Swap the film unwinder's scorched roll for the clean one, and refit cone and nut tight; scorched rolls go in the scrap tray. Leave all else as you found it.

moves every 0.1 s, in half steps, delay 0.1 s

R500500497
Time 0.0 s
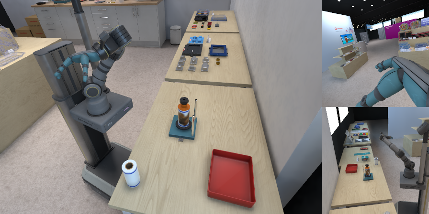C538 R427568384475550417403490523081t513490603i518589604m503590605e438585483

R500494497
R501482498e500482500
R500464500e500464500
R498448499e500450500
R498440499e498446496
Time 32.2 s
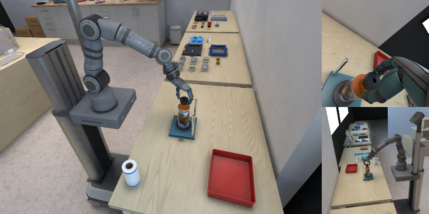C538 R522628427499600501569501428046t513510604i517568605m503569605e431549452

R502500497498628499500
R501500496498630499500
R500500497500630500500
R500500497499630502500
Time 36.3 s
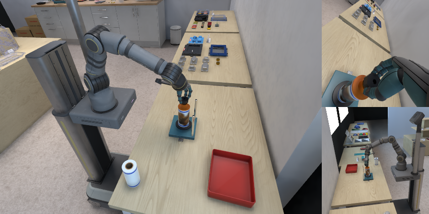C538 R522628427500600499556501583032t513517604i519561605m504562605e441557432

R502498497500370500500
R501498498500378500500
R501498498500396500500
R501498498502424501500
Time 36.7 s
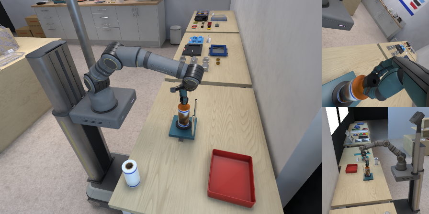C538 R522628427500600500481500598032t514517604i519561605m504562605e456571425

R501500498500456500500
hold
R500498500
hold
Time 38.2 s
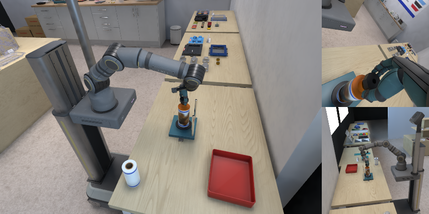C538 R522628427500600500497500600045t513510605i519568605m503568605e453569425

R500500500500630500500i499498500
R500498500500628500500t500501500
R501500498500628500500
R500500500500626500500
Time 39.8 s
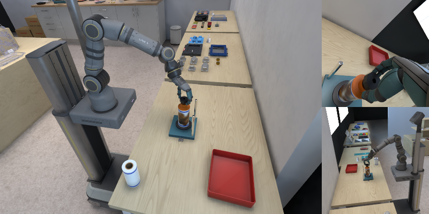C538 R522628427500600501553501415045t513510605i518568606m503569605e434550452

R500500497500630500500
R500500497499630502500
R500500497499630502500
R498502496499630502500
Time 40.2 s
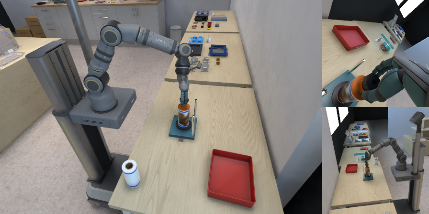C538 R523628427501600500477500403045t513510605i518568606m503569605e451558453

R497502498500620500500
R497500498500600500500
R498498499500572500500
R498498499502540501500
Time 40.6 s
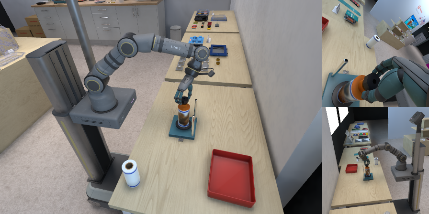C538 R522628426500600500418500443045t513510605i518568606m503569605e465570451

hold
hold
hold
R501498498500498500500t500502500i500498500m500498500
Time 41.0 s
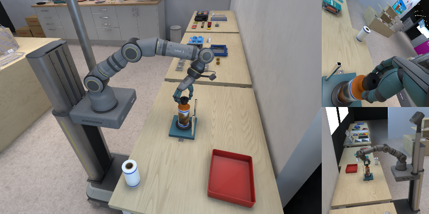C538 R522628426500600500409500458045t513510605i518568606m503569605e468574450

Rt500507500i500492500m500492500
R501500498500498500500t500512500i500488500m500488500
R498500499500492500500t500512500i500489500m500488500
R498500499500466500500t500504499i500496499m500500499
R500500500500436500500t501517496i499490497m500497498
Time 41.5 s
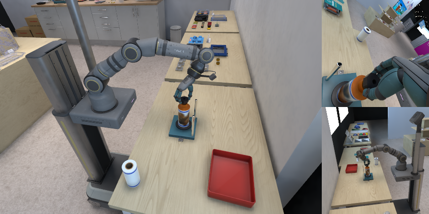C538 R522628426500600500410500457034t513515605i518562606m503561606e468574450

R502500501500406500500t502528491i499484495m501494497e444436514
R502498501500386500500t501524493i499487496m501494498
R500498500500374500500t501525492i500484495m501493497
R498498499500370500500t501527491i500482495m500492497
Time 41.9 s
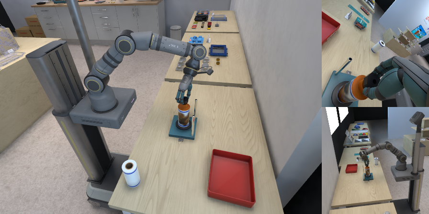C538 R523628426500600500440500420032t514517604i518562605m503562605e460565452

R498498499500370500500t501529490i499481494m500491497
R498498499501370498500i499482495
R498498499501370498500
R497498498501372498500
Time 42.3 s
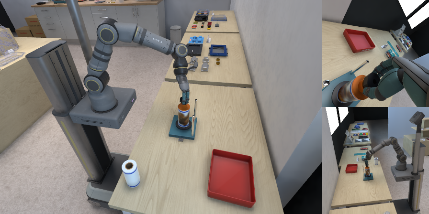C538 R523628427500600500514500401032t514517604i518561605m503562605e443553453

R497498498500384500500
R497498498500396500500
R498498499500406500500
R498498496501414498500t500527490i498481494
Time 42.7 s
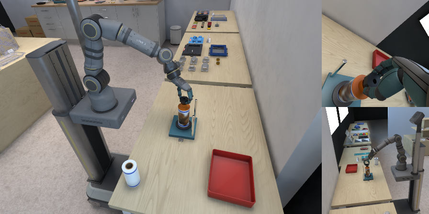C538 R522628427499600500576501435032t514518604i519562605m503562605e430549452

R498498496501420498500
R499498494501422498500
R499498494500416500500
R501498496501408498500
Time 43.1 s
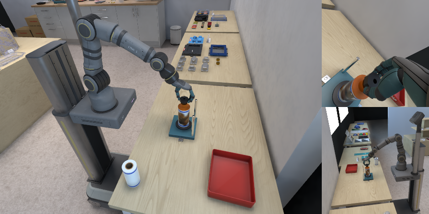C538 R522628427499600500598501480032t514518604i517563605m503562605e428548450

R501498496503398500500t499526491
R501498496503386500500e541528427
R501498496503376500500
R501496496503370500500
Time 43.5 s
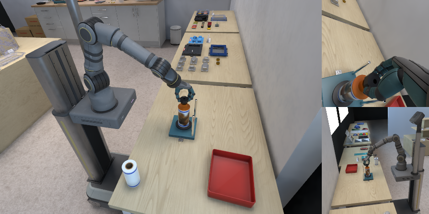C538 R522628427499600499592501539032t514518604i517562605m503562605e432551442

R501496496503370500500
R502498497503370500500t498527491m502491497
R502498497502370501500
R502498497502370501500
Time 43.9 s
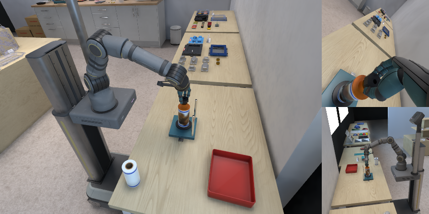C538 R522628427500600499538500592032t514518604i517562605m503562605e444560428

R502498497502378501500
R502498497502396501500
R503498500502424501500
R503498500499456502500
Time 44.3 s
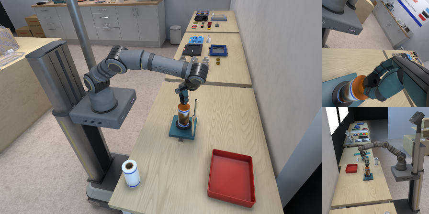C538 R522628426500600500466500594032t513518604i517562605m504563605e459575424

hold
hold
hold
Rt499517496i500488498m500494499
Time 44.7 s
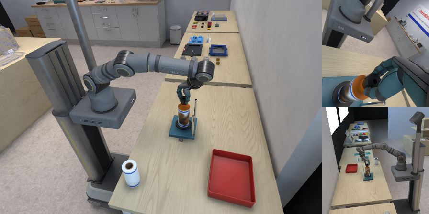C538 R522628426500600499449500586032t512517604i518562605m504563605e463579426

Rt500503500i500498500m500499500
R502498501502504501500t500499500i500501500m500501500
R500498500502510501500t500499500i499501500m500502500
R500498500500534500500t500499500i499502500m500502500
R500498500500562500500t499498500i499502500m500503500
R500498500500590500500t500494500i500505500m500505500
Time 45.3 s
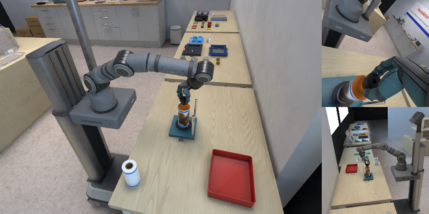C538 R522628426500600500454500589037t513515604i518564605m504565605e462578425

R500498500501608498500t500494500i500505500m500503500
R500498500501618498500t500497500i500503500
R500498500501622498500i501500500
R500500500500624500500i500499500
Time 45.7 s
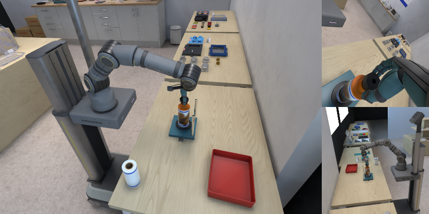C538 R522627427500600500512500599047t512510604i517569605m504568605e449566425

R500500500500622500500
R500500500500622500500
R500500500500620500500
R500500500500616500500
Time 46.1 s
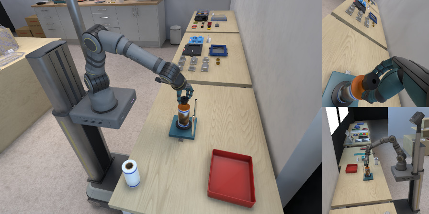C538 R522628427500600500576500564046t512510604i518568605m504568605e436554435

R501500498500610500500
R501498498498600499500
R503498500498590499500
R503498500501582498500
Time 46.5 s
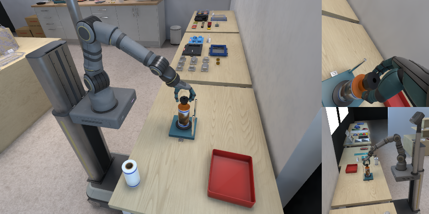C538 R522628427499600500600501502046t512510604i517568605m504568605e429549447

R503500500501578498500
R503500500500580500500
R504498498498584499500
R505498496498594499500
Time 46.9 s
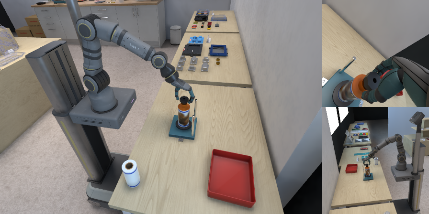C538 R522628427499600501590501456046t512510604i517568605m504568605e428548451

R503498495498606499500
R503498495498606499500
R502498497498592499500
R501498498498564499500
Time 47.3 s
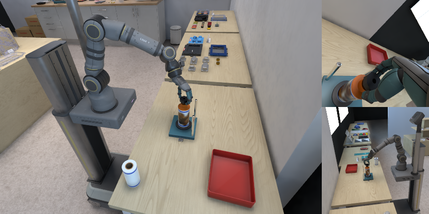C538 R522628427500600500549501413046t512510604i517568605m504568605e435550452

R498500499500534500500
hold
hold
hold
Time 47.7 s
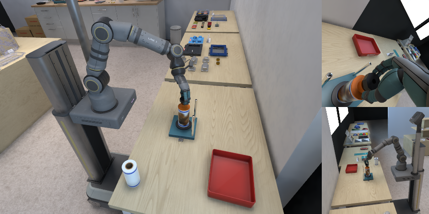C538 R522627427500600500522500403046t512510604i517568605m504568605e441552452

Rt500504500i500497500m500497500
R501500498500498500500t500509500i500491500m500491500
Rt500512500i500488500m500488500
R501498498500498500500t500508500i500491500m500492500
R501498498500498500500t501510498i500495499m500498499
